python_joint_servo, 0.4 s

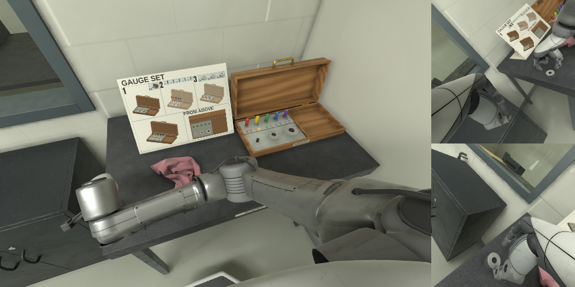R joints 48 0 -79 94 8 -87 77, 490 221 55, 3 1 -100, 94 34 3, 28, tips 14 20 134, 16 82 136, 7 47 80, -11 43 71. L joints -33 91 13 130 72 -36 12, 450 471 190, 3 -2 -100, -91 42 -4, 0, tips 17 -39 135, 17 -61 136, 7 -47 80, -11 -44 71. Torso joints 836. Base. Head -18 50. Camera 127 -20 670, 61 -20 -77, -31 -95 0
right.servo_j([0.842, 0.002, -1.375, 1.644, 0.140, -1.512, 1.347])
right.gripper.move(0.028)
right.move_thumb(0.014, 0.020, 0.134)
right.move_index(0.016, 0.082, 0.136)
right.move_middle(0.007, 0.047, 0.080)
right.move_ring(-0.011, 0.043, 0.071)
left.servo_j([-0.568, 1.581, 0.224, 2.274, 1.265, -0.622, 0.210])
left.gripper.move(0.000)
left.move_thumb(0.017, -0.039, 0.135)
left.move_index(0.017, -0.061, 0.136)
left.move_middle(0.007, -0.047, 0.080)
left.move_ring(-0.011, -0.044, 0.071)
torso.move(0.836)
base.move(0.000, 0.000, 0.000)
head.move(-0.313, 0.874)

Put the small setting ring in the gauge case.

right.servo_j([0.809, -0.001, -1.405, 1.586, 0.106, -1.449, 1.359])
right.move_thumb(0.013, 0.020, 0.134)
right.move_middle(0.007, 0.047, 0.081)
right.move_ring(-0.011, 0.043, 0.072)
left.move_thumb(0.016, -0.040, 0.135)
